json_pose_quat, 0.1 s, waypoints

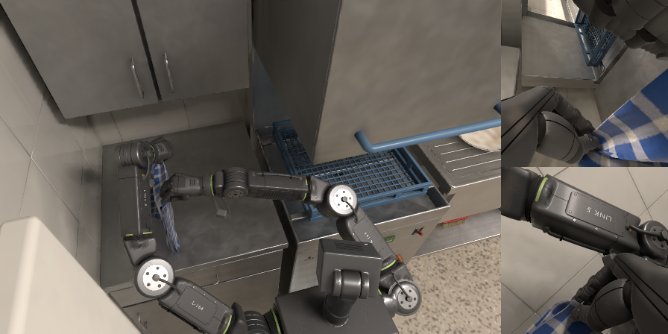R 423 364 401, 23 71 -66, 4 67 74, 0, tips 11 30 105, 18 42 105, 3 43 108, -11 40 103, -23 40 92. L 578 360 398, 51 24 -82, -40 92 2, 0, tips 15 -32 104, 18 -43 106, 3 -38 106, -11 -38 102, -24 -40 92. Camera -178 266 1188, 63 -15 -76, -25 -97 -1
{"right": {"position": [0.423, 0.364, 0.401], "rotation": [0.099, 0.066, 0.909, 0.399], "gripper": 0.000, "thumb": [0.011, 0.030, 0.105], "index": [0.018, 0.042, 0.105], "middle": [0.003, 0.043, 0.108], "ring": [-0.011, 0.040, 0.103], "little": [-0.023, 0.040, 0.092]}, "left": {"position": [0.578, 0.360, 0.398], "rotation": [0.288, -0.190, 0.936, 0.069], "gripper": 0.000, "thumb": [0.015, -0.032, 0.104], "index": [0.018, -0.043, 0.106], "middle": [0.003, -0.038, 0.106], "ring": [-0.011, -0.038, 0.102], "little": [-0.024, -0.040, 0.092]}}

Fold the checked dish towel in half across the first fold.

{"right": {"position": [0.423, 0.327, 0.378], "rotation": [0.079, 0.051, 0.937, 0.337], "thumb": [0.019, 0.073, 0.077], "index": [0.015, 0.018, 0.092], "middle": [0.005, 0.026, 0.098], "ring": [-0.011, 0.038, 0.103], "little": [-0.024, 0.040, 0.092]}, "left": {"position": [0.578, 0.322, 0.376], "rotation": [0.274, -0.184, 0.942, 0.068], "thumb": [0.019, -0.071, 0.078], "index": [0.015, -0.017, 0.091], "middle": [0.004, -0.027, 0.098], "ring": [-0.010, -0.039, 0.102], "little": [-0.023, -0.040, 0.092]}}
